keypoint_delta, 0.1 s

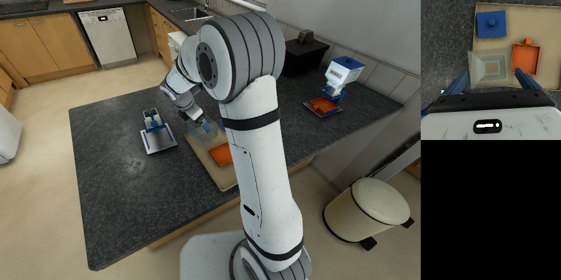R -48 525 572, 30 92 25, 64 0 -77, 110. Camera 1568, 0 74 67, 100 0 0

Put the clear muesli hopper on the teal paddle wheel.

R509529508
